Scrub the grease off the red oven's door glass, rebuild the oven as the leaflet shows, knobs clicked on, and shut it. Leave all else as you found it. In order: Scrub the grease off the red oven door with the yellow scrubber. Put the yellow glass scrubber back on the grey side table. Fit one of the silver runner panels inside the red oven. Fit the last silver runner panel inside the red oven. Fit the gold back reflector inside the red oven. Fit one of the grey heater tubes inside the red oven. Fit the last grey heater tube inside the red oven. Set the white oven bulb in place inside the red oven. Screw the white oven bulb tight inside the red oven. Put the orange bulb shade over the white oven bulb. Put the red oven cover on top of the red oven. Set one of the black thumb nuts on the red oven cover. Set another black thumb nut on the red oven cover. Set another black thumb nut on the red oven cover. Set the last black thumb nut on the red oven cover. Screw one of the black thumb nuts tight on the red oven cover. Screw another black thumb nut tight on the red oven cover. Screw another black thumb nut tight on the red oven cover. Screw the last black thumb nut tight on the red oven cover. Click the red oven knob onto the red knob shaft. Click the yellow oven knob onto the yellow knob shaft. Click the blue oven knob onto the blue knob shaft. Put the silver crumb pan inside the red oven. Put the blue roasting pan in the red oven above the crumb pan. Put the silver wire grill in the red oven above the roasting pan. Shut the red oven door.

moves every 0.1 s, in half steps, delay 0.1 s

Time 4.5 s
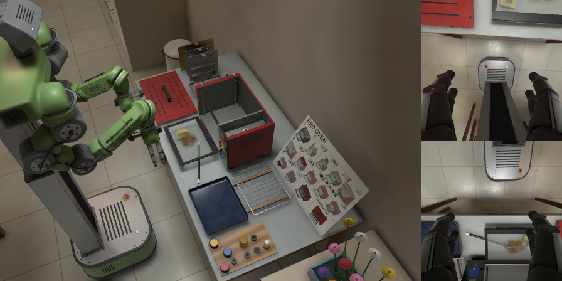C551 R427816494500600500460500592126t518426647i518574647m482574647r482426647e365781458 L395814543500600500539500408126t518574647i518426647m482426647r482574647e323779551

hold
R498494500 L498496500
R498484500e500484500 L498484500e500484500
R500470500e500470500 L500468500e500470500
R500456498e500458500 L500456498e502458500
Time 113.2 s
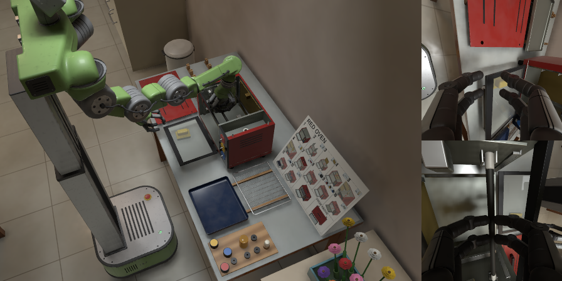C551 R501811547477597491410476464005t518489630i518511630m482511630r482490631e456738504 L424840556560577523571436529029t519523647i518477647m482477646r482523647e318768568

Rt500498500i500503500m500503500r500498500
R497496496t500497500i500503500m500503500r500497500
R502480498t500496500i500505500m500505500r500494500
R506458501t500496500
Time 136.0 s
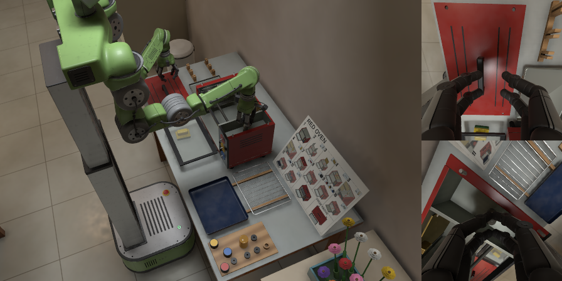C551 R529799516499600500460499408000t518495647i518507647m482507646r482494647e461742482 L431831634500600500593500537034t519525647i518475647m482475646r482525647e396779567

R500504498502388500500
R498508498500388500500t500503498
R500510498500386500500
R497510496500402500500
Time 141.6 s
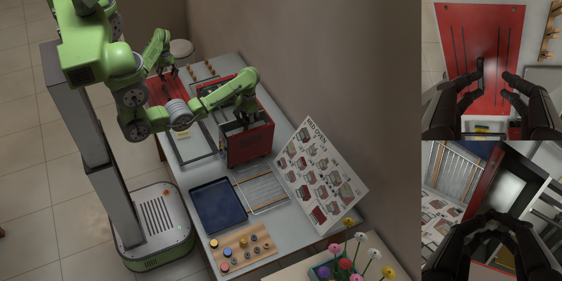C551 R529799516499600500416500554000t519495646i518507647m482507646r482494646e461750482 L431831634500600500593500537034t519525647i518475647m482475646r482525647e396779567

R500500498502384500500
R500498498502384500500
R498498498500384500500
R498498498500386498500
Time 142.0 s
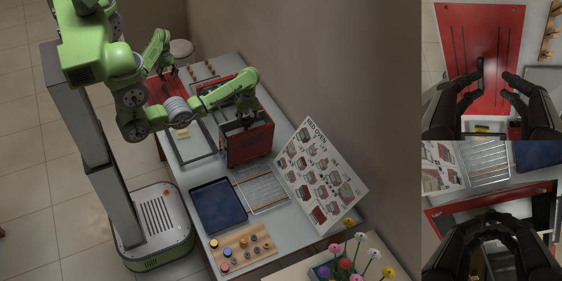C551 R529799516499600500404499472000t519495646i518507647m482507646r482494646e461746482 L431831634500600500593500537034t519525647i518475647m482475646r482525647e396779567

R498498498500386500500
R498500498500384500500
R500500498502386500500t500502499
R500502498502384500500
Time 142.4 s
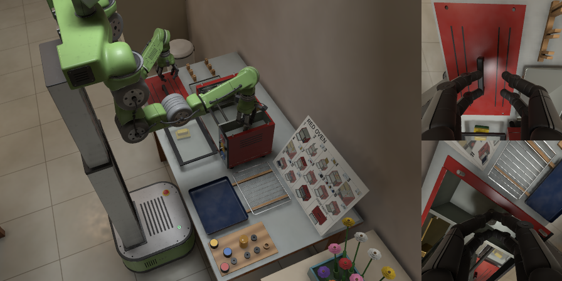C551 R529799516500600499458499409000t519495646i518507647m482507646r482494646e461743482 L431831634500600500593500537034t519525647i518475647m482475646r482525647e396779567

R500504498500386500500e500498500
R497506496500384500500t500502498
R498508498500386500500
R498510498500400500500
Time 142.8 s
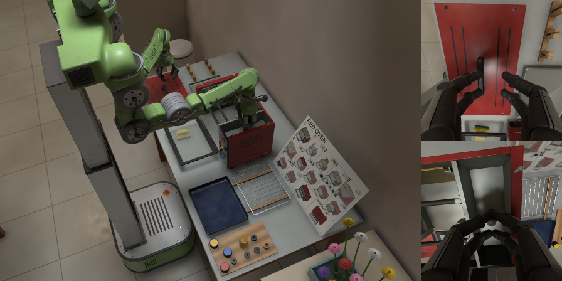C551 R529800516500600500540500408000t519494646i518507647m482507646r482494646e460741482 L431831634500600500593500537034t519525647i518475647m482475646r482525647e396780567

R491510494500478500500
R482508491500564500500
R483504497502606498500
R486502503500616500500t500506499i500493497m500494498r500506498
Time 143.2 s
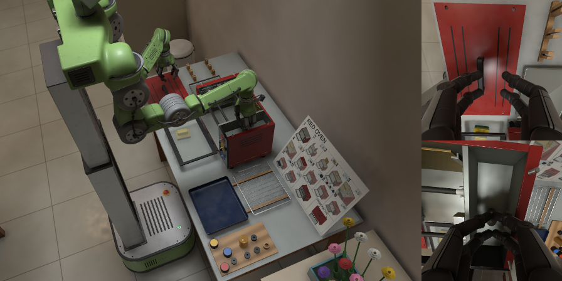C551 R528802515500600500538500407000t519494646i518508647m482507646r482494646e459742481 L431831634500600500593500537034t519525647i518475647m482475646r482525647e396780567

R487502507500618502500t500510496i500486493m500488494r500512494
R490502510500618502500t499513494i500483491m500485492r500515492
R494502511500616502500t499512494i500482491
R496504513500616502500t499512495m500484493
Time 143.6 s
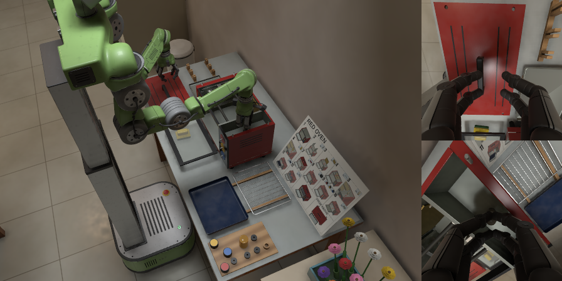C551 R528802516501600500455500411000t519496646i518507646m482507645r482496645e458746481 L432830634500600500593500537034t519525647i518475647m482475646r482525647e396780567

R500504512500616502500
R502504512502618502500r500514493
R504504511502616502500e511510506
R508504509502616502500i500481492r500515493e513506506
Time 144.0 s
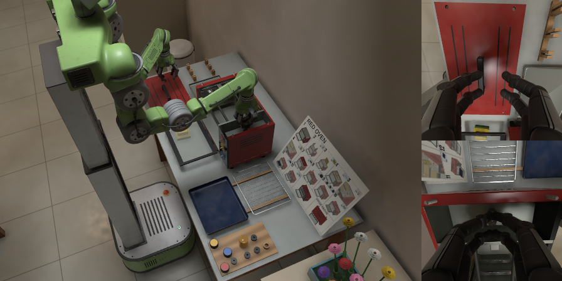C551 R529802517501600500403500474000t519497646i518508646m482506646r482495645e461750483 L431830634500600500593500537034t519525647i518475647m482475646r482525647e396780567

R509504506500616502500
R511504506500616500500
R511504504502616500500i500481491
R513504502502616498500
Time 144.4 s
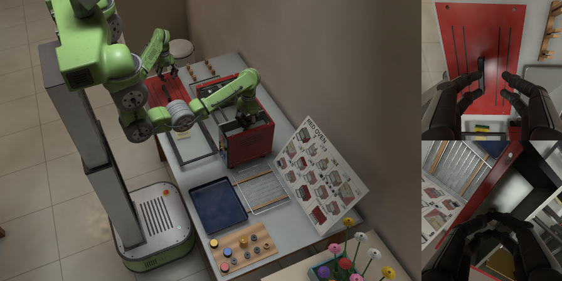C551 R530802517499600500416500555000t519497646i518508647m482505646r482495646e463752484 L431830634500600500593500537034t519525647i518475647m482475646r482525647e396780567

R514504497500618498500t499511495
R513504493500618498500
R512504489500616498500
R510504488502616498500
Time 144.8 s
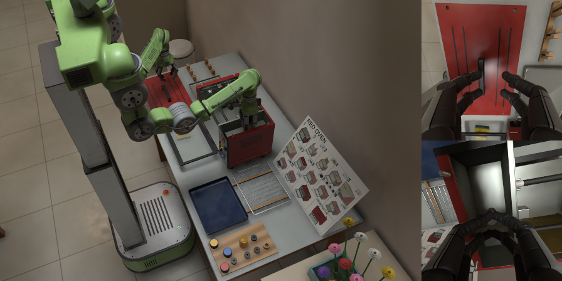C551 R531802516499600500487500599000t520497646i518508647m482506646r482495646e464756484 L431830634500600500593500537034t519525647i518475647m482475646r482525647e396780567

R508504486502616498500
R505504485500616498500
R501506484498618498500e495514495
R499506482500618498500
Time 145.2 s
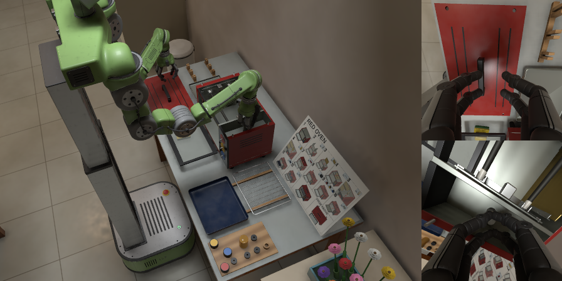C551 R531802515499600500565500576000t520496647i518507647m482507646r482496645e464760483 L431831635500600500593500537034t519525647i518475647m482475646r482525647e396780567

R495506485500616498500e495516495 Le500486498
R493506485498616500500e493520497
R491506487498618500500
R489506488498610498500
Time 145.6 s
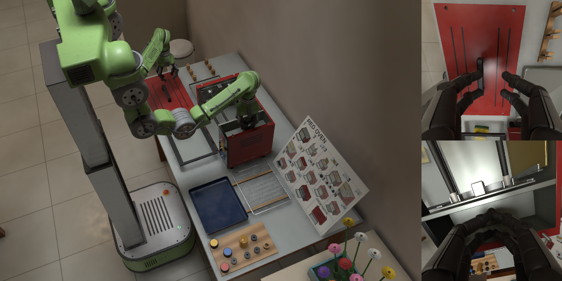C551 R529802515500600501600500502000t519496647i518507647m482506646r482496646e463762482 L431831635500600499593500537034t519525647i518475647m482475646r482525647e396779567

R491506487498570500500
R495508487500528502500
R495508487500508502500
hold
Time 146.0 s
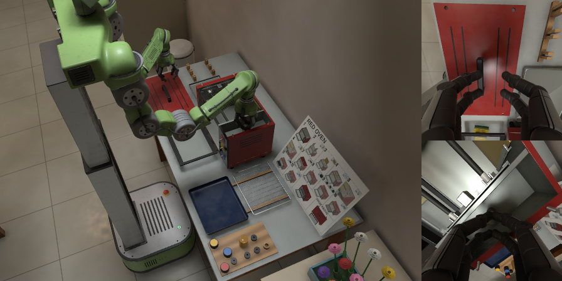C551 R529802514501600500592500462000t519496647i518507647m482506646r482495646e463765482 L431831635500600500593500537034t519525647i518475647m482475646r482525647e396779567

hold
R499502496
R503494504498494502500
R503490506500454502500
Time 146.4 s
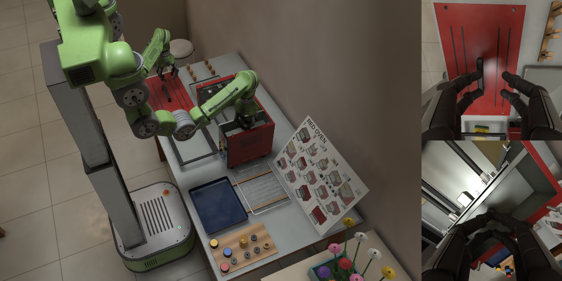C551 R529802515500600500592500461000t519496647i518507647m482506646r482495646e463765482 L431831634500600500593500537034t519525647i518475647m482475646r482525647e396779567

R503486506500410500500t500511494
R501490504500388500500
R498496502500386500500
R498498500500386500500
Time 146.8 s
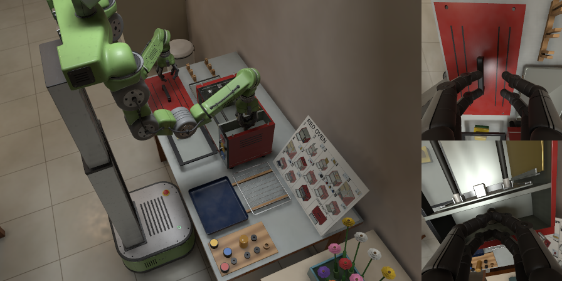C551 R529800516500600500597500525000t519497646i518507647m482506646r482495646e464761483 L431830634500600500593500537034t519525647i518475647m482475646r482525647e396779567

R498500498500384500500
R499498496500384500500e497478496 Le500502502
R499500496500386500500t500505498i500490496m500493497r500506497
R500498498500384500500t500502499i500494498m500497499r500503499
